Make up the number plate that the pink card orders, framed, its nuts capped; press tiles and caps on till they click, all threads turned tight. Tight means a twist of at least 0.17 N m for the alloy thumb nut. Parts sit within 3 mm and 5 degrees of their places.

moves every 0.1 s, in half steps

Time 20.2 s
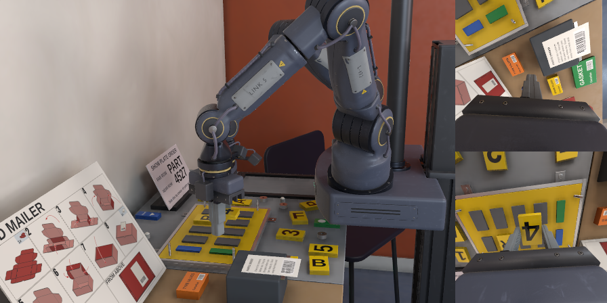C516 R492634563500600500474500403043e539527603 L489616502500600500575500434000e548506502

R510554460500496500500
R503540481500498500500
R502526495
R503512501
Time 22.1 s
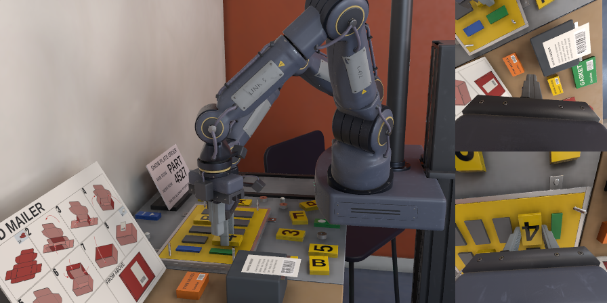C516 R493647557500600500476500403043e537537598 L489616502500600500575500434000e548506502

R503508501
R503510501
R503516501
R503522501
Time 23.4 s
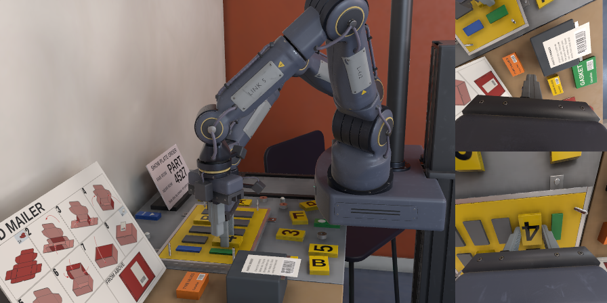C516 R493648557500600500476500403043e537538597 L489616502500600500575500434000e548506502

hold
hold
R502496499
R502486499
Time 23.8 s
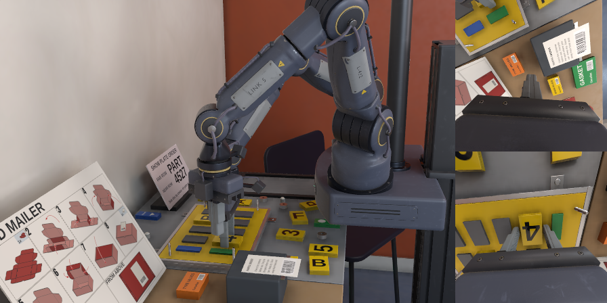C516 R493648557500600500476500403051e537537598 L489616502500600500575500434000e548506502

R501470504500500500503 L501500504500500500540
R505448517 L496500512500500500540
R508436536 L491502525500500500540
R511442571 L479506549500498500540
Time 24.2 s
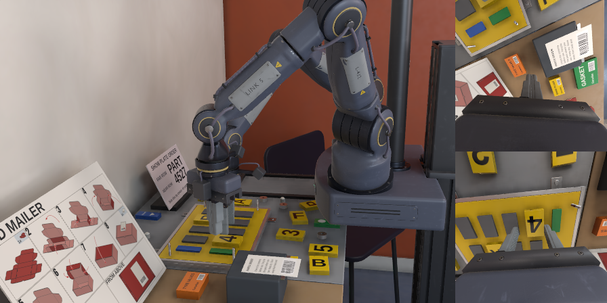C516 R493638561500600500476500403054e539529602 L487616504500600500575500434006e547506502

R515458604 L468510571500498500540
R516474618 L456512590502496499540
R517486620 L452516603504494499540
R517496625502502499500 L450518608504492499531
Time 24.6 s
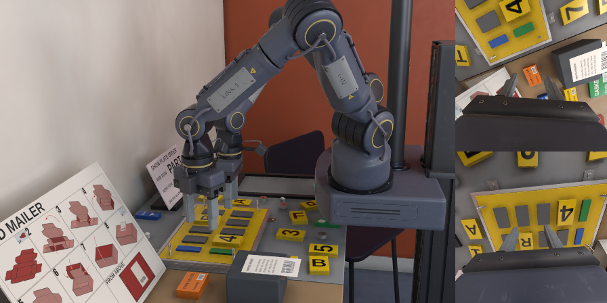C516 R496632585500600499476499403054e540516617 L478620523501600502577500436064e535511504

R517504625 L448518609503492497500
R518512622 L448516609503490497500
R519520619 L449518610506488498500
R519530613 L449518610506488498500
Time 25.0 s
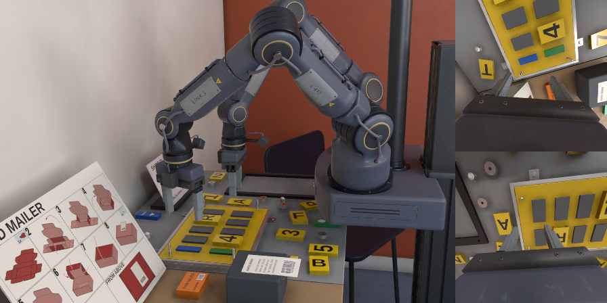C516 R500634611500600500476500403054e539511632 L466624546504600505582500442081e519519512

R515540599500502500500 L449520610506488498500e430550547
R510548574 L448522609507486497500
R508550546 L448522609507484497500
R505540524 L449524610507484497500
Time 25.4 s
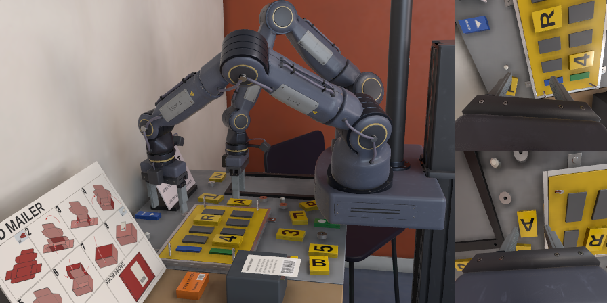C516 R502643627500600500475500403054e534515640 L456628567506599509586500450081e505530523

R504526509 L449526610507484497500
R503512503 L448528609507484497500
L450530608508484499500
L454534597508484499500
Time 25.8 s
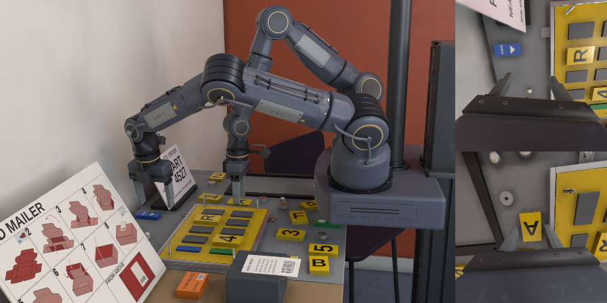C516 R502648629500600500475500403054e532517640 L443635594507598516592499462081e495543540

L456540590508484499500
R502498499 L465542570506488500500
L478538547504492500500
R502498499 L488530524
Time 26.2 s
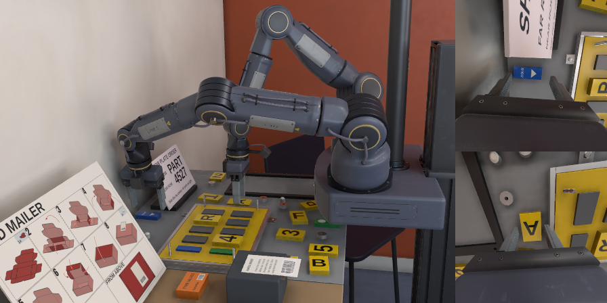C516 R502648629500600500475500403054e532517640 L436644609507598521596499470081e491557554

L495522510503498501500
L500512500
hold
hold
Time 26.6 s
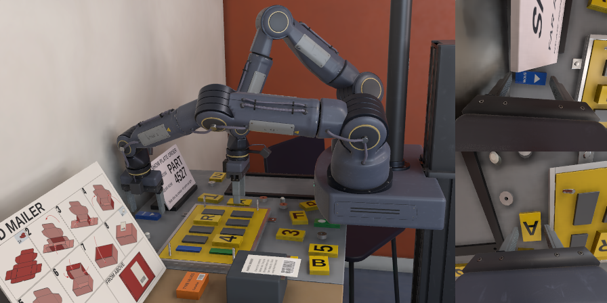C516 R502648629500600500475500403054e532517640 L435647610507597522596500471081e490560555

hold
hold
hold
R502500499
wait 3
R502508499 L503508501
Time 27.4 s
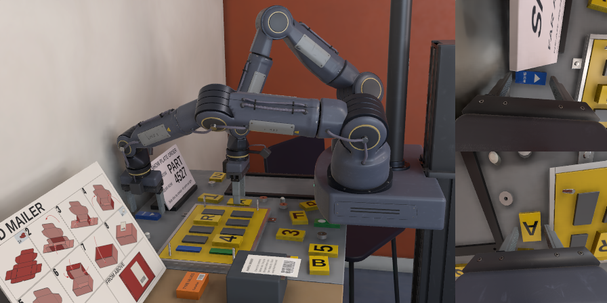C516 R502648629500600500475500403054e532517640 L435647610507597522596500471081e490560555

R502518499 L503516503
R503518501 L503516501
R503510501501500502460 L502508499500500500460
R502502499501500502460 L502502499500500500460
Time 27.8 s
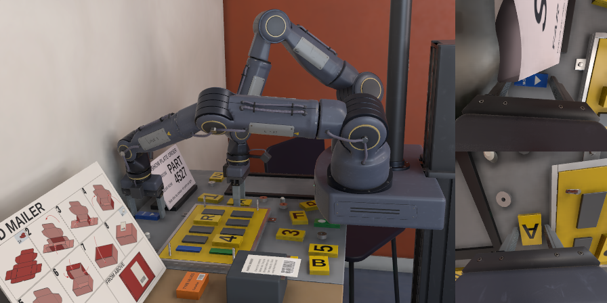C516 R502651628500600500475500403054e530520639 L435651611507597522596500471081e490562556

R502500499500500500460 L503500501500500500460
hold
R503498501500500500460 L503498501500500500460
R503498501500500500490 L502498499501500502490
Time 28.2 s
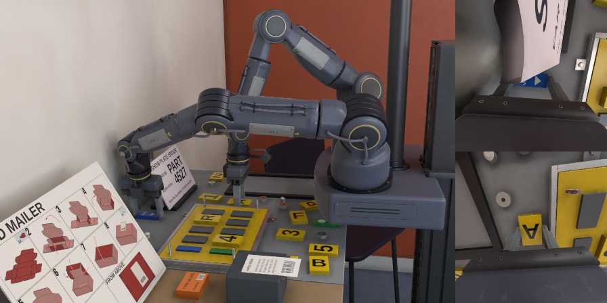C516 R502651628500600500475500403043e530520638 L435651611507597522596500471069e490563556

R503498501500500500490 L502496499501498502490
R502500499500500500490 L504488499498498501490
L505476496500494500500
L510464483500472500500
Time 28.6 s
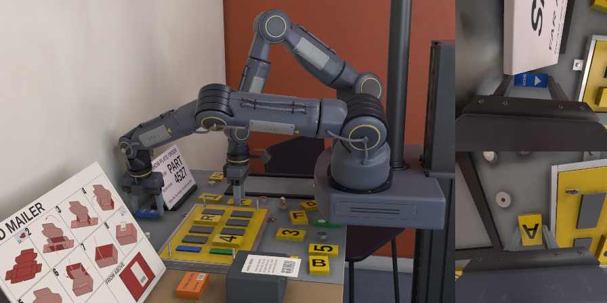C516 R502651628500600500475500403043e530520638 L435648610505597522597500476069e490560555

L519458467500448500500
L527462453500428500500
L529470443499414498500
L532478440499408498500e530420473
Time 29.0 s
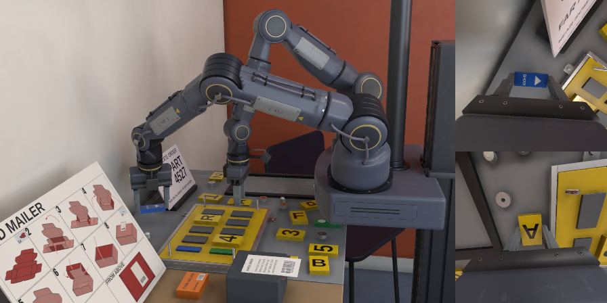C516 R502651628500600500475500403043e530520638 L440640599493597521595500532069e494542546

L532482440500408500500
L532486438500408500500
L533488437500404500500
L534492439499406498500
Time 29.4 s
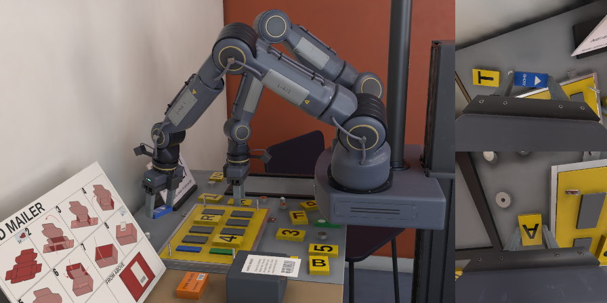C516 R502651628500600500475500403043e530520638 L447638586480597512552500585069e502526547

L535492437499406498500
L536494434500406500500
L536496434500406500500
L537498436500404500500
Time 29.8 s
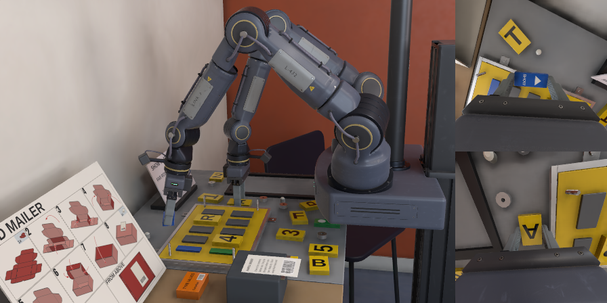C516 R502651628500600500475500403043e530520638 L455637571478597497484500599069e510517557

L538500438500406500500
L538502438498408501500
L540506437497408499500
L537508442499414498500
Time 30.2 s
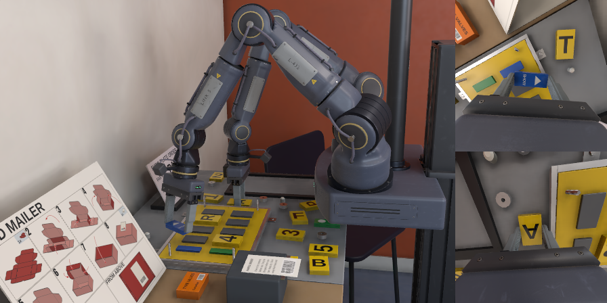C516 R502651628500600500475500403043e530520638 L463638558485597483424500565069e514515567

L534510446500420500500
L529512459500438500500
L524514469500452500500
L516516481500470500500
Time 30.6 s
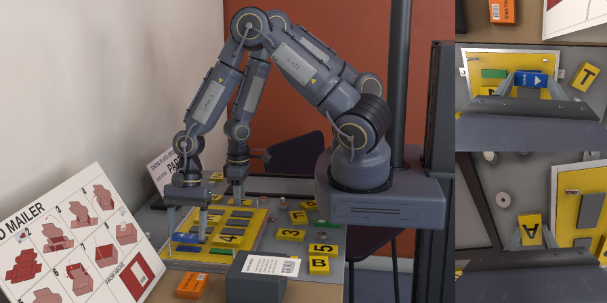C516 R502651628500600500475500403043e530520638 L468641549494597478404500527069e513517570

L509516490500486500500
hold
hold
hold
L503506501
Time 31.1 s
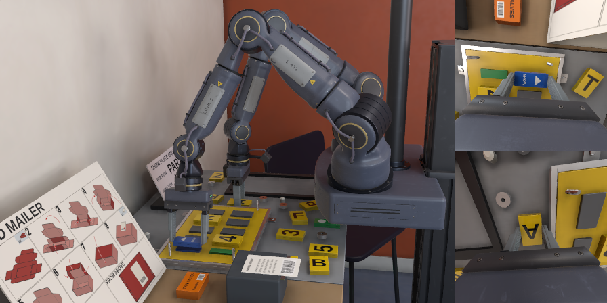C516 R502651628500600500475500403043e530520638 L469643549495597478403500524069e511519570

L502512499498500501500
L502512499
L501510502
L501508502
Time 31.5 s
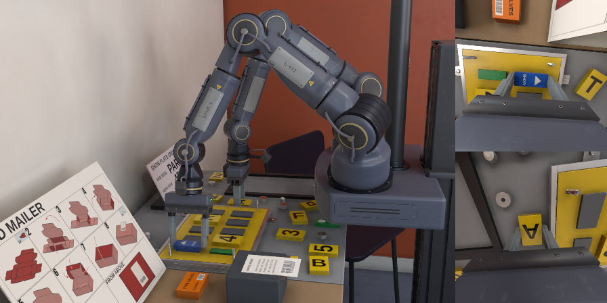C516 R502651628500600500475500403043e530520638 L469646549495597477403500524069e510521572

L502506499
L502510499
L503516501
L503516501
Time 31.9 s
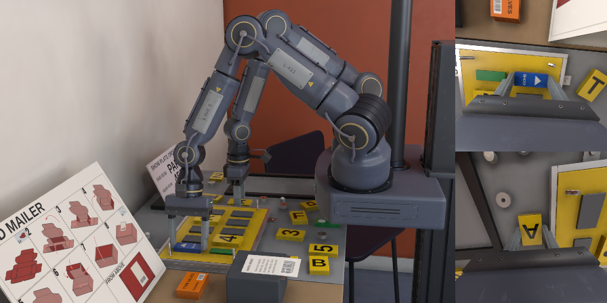C516 R502651628500600500475500403043e530520638 L469647548494597477403500524069e509522572

L503522501
L503528501
L503532501
L503534501502500499500
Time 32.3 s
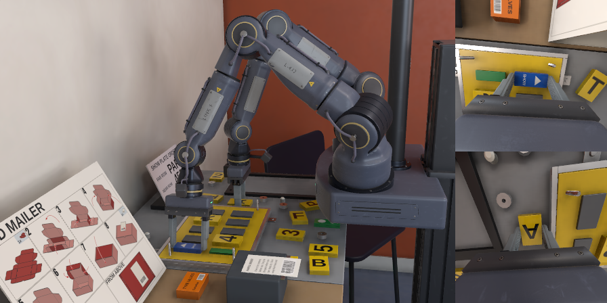C516 R502651628500600500475500403043e529520638 L469647548494597477403500524069e509522572

hold
hold
L499500498500500500500
hold
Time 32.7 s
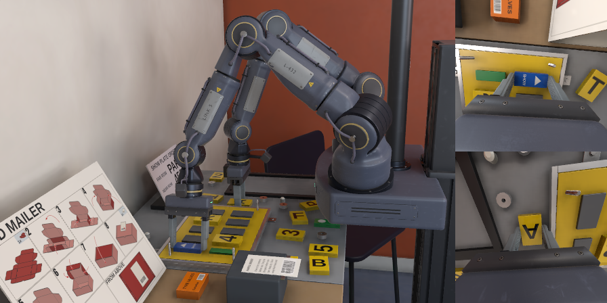C516 R502651628500600500475500403043e530520638 L468647549494597477403500524069e509522573

hold
hold
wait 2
R502500499 L502500499503500501510
L502500499503500501508
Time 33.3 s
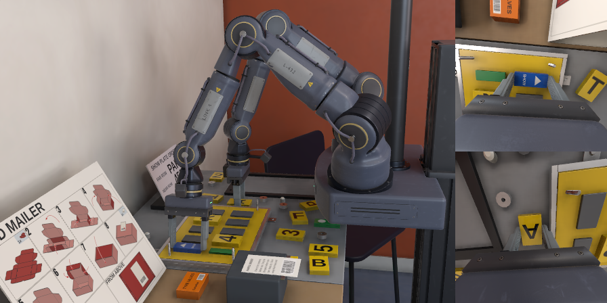C516 R502651628500600500475500403043e530520638 L468647549494597477403500524069e509522572

hold
hold
L503498501504500499500
L503494501514500497500
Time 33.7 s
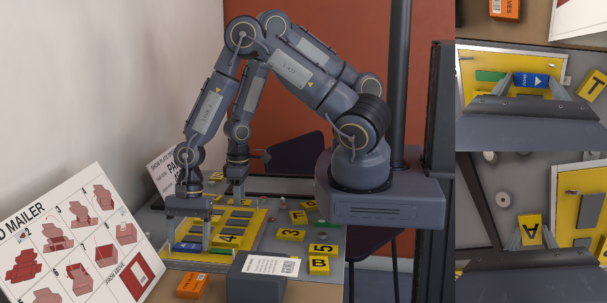C516 R502651628500600500475500403043e530520638 L468648548495598479403500524077e509522571

L501488502524500495500
L501484502529500493500
L501486502528500493500
L503492501516500496500
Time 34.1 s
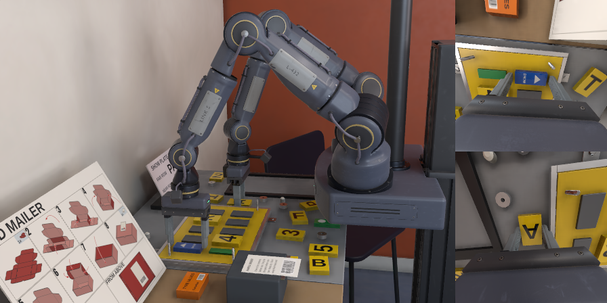C516 R502651628500600500475500403043e530520638 L468645549499600495403500524077e508518553

L503496501506500500500
hold
L503498501500500500460
L503498501500500500460
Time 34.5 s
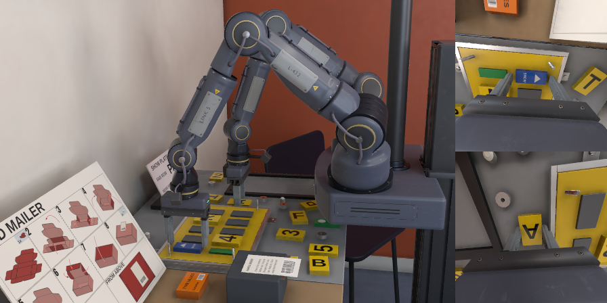C516 R502651628500600500475500403043e530520638 L468645549500600500403500524077e508518550

L501500502500500500460
L503500501500500500460
L503498501500500500460
L503498501500500500460
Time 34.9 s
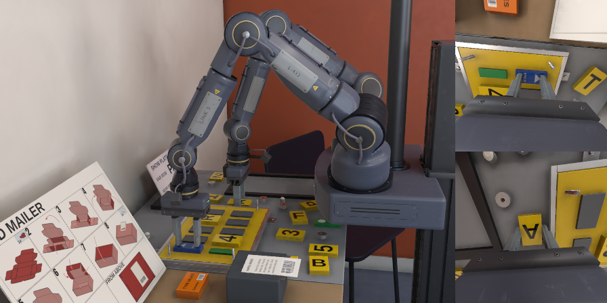C516 R502651628500600500475500403043e530520638 L468645549500600500403500524034e508518550

L501498502500500500463
hold
hold
hold
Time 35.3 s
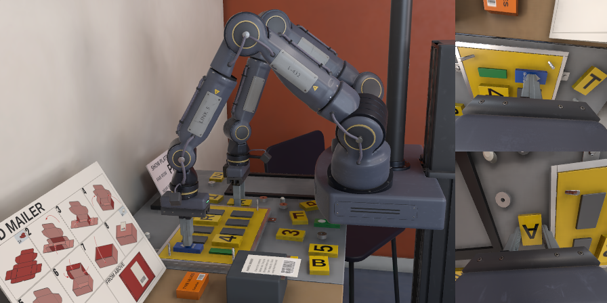C516 R502651628500600500475500403043e530520638 L468645549500600500403500524000e508518550

hold
L503502501
L503506501
L502510499
L502512499
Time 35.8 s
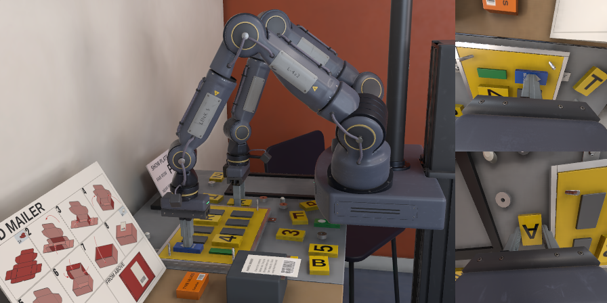C516 R502651628500600500475500403043e530520638 L468646549500600500403500524000e507519550

L502516499
L502524499
L502530499
L502536499
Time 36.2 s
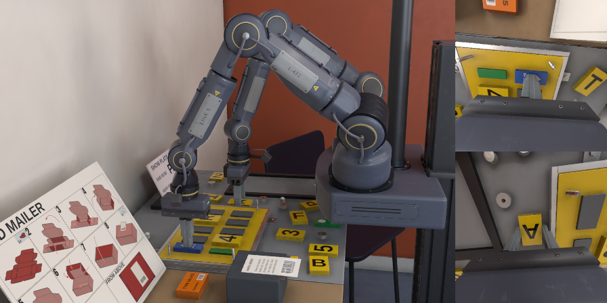C516 R502651628500600500475500403043e530520638 L468646549500600500403500524000e507519550

hold
hold
R499490498 L502524499
R499476498 L501510497
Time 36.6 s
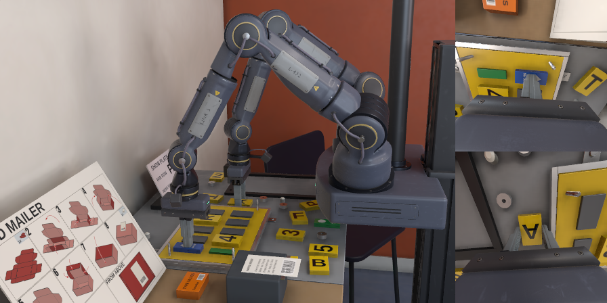C516 R503651628500600500475500403043e530520638 L468646549500600500403500524000e507519550

R497450497 L496482489
R496430491 L487450473
R487422466 L479420452
R473428437 L471412436
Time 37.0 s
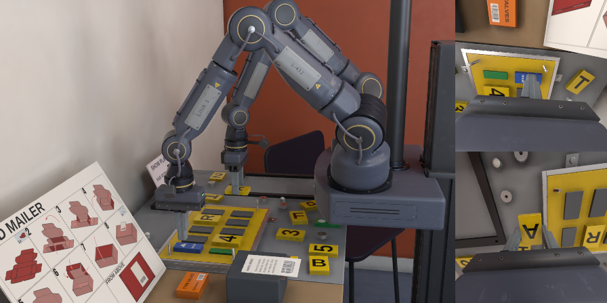C516 R500638625500600500475500403043e537511639 L465636543500600500403500524000e512514547

R461448417 L466420430
R452466405500498500500 L465428434
R450482399 L472440444
R450494399 L479454457
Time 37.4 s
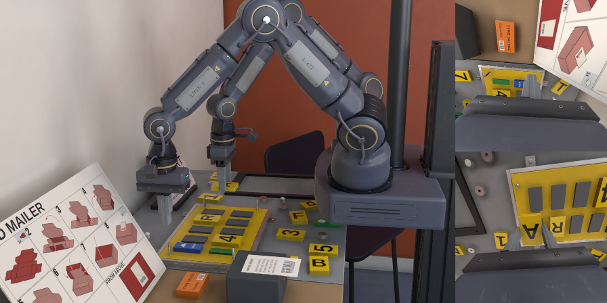C516 R490629605500600501476501403043e538513629 L458621529500600501403500524000e516510539

R450506399 L486468471
R451518403 L494480485
R456530416498498501500 L498490494
R464542426 L502496499
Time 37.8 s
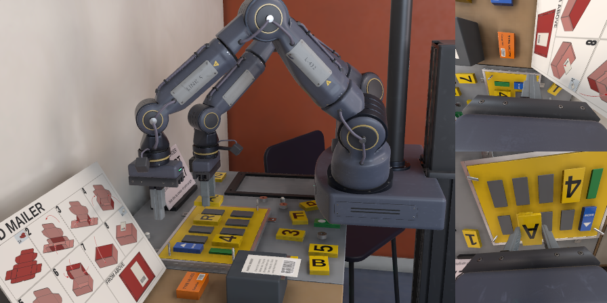C516 R480633584501600501476501403043e532526616 L456616525500600501403500524000e517510538

R476546449
R486546471
R494534490
R499522498
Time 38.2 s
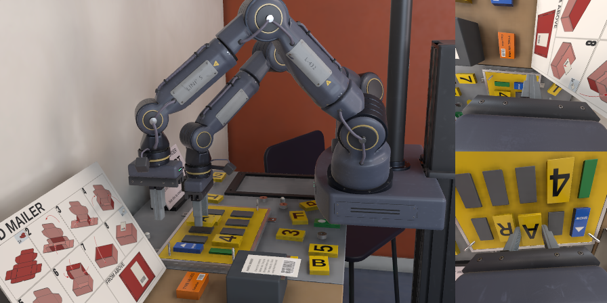C516 R476643576501600500476500403043e528537610 L456616525500600500403500524000e517509538

R501510502
hold
hold
hold
hold
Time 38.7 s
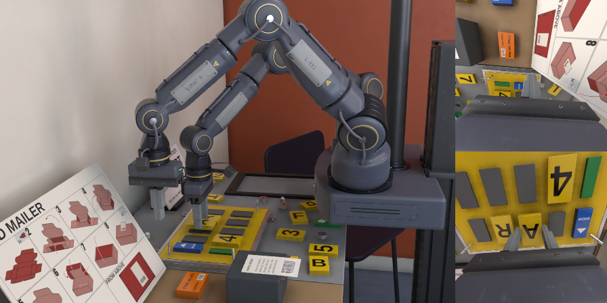C516 R475644576500600500476500403043e528538610 L456616525500600500403500524000e517510538

R503504503
R501510504
R501512504
R501508502
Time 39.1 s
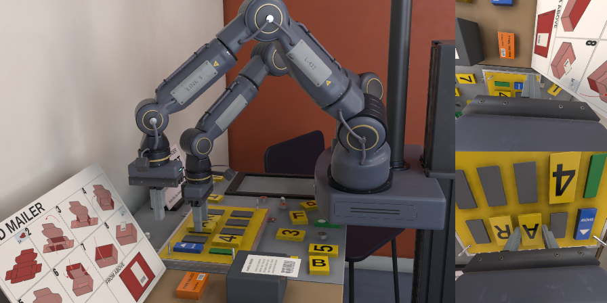C516 R475646577500600500476500403043e527539610 L456616525500600500403500524000e517510538

R503508501
R503508501
R503510501
R503512501
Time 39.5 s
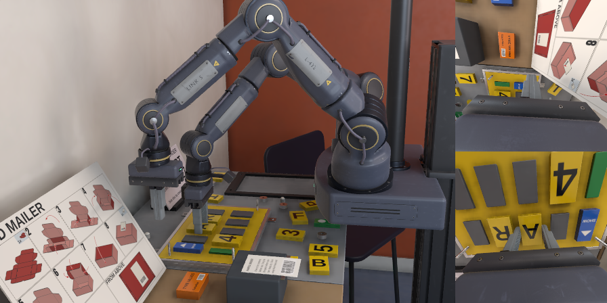C516 R475647577500600500476500403043e527540610 L456616525500600500403500524000e517510538

R503518501
R503524501
R503530501500500500500
R503534501
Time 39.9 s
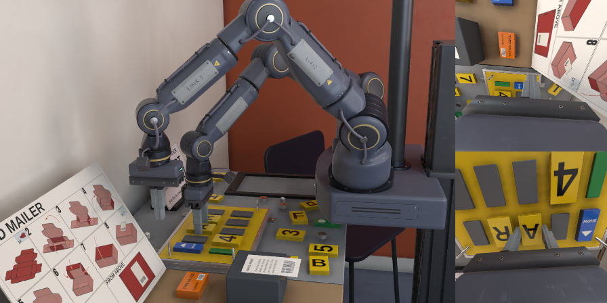C516 R475648577500600500476500403043e527541610 L456616525500600500403500524000e517510538

R503534501
hold
hold
R503518501
R503504501500500500510
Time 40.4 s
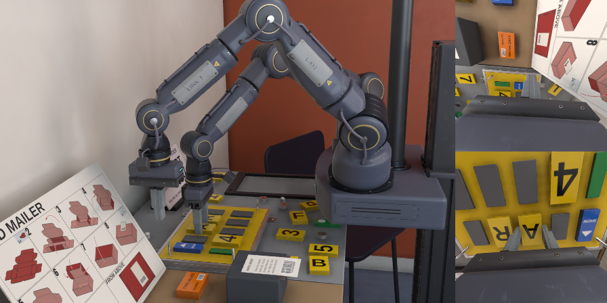C516 R475648577500600500476500403043e527541610 L456617525500600500403500524000e517510538

R503500501500500500508
hold
L503496501
hold
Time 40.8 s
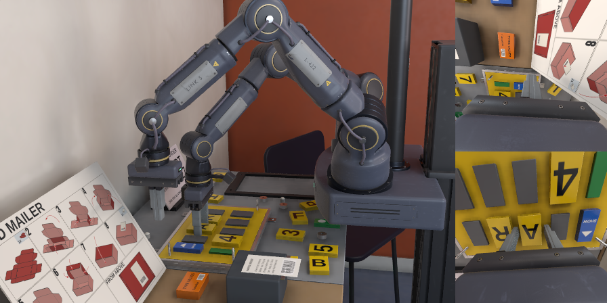C516 R475648577500600500476500403051e527540610 L455616525500600500403500524000e517510538

hold
R503496501 L501498504498500501540
R503486501 L496498512498500501540
R503474503500500500503 L488500524500502500540
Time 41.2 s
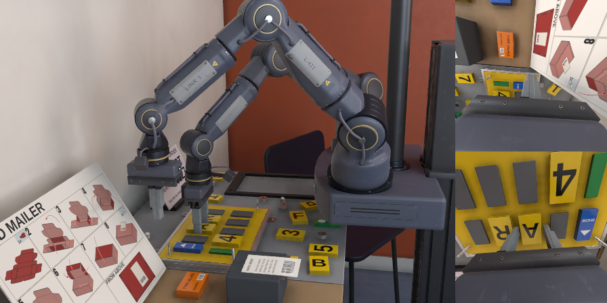C516 R475647577500600500476500403051e527539610 L455616526500600500403500524000e517510538

R504454511500496500500 L473502547500506500540
R503438525500490500500 L460506567500514500540
R506438558500478500500 L448514585500524500528
R508450591500466500500 L440526594500532500500
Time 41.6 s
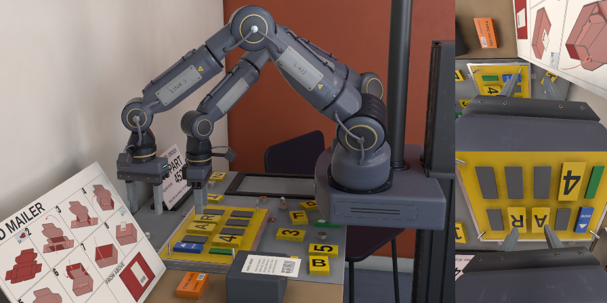C516 R476634586500600500488500401054e530530616 L445619541500600500407500537054e511515545

R511464610500458500500 L442546594500536500500
R512474613500456500500 L449564583501536502500
R512480618500454500500 L461580565501530502500
R511486616500454500500 L474586543501520502500
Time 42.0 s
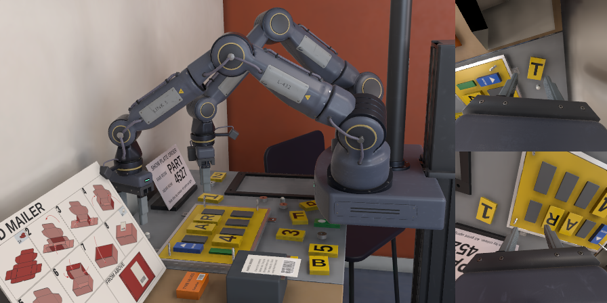C516 R478629610500600500522500402054e531519634 L434634558501600500418501558054e501529553

R512492618500454500500 L485582523501514502500
R511496616502454499500 L495566510
R512498618502454499500 L501546504
R512502618500454500500 L501526502
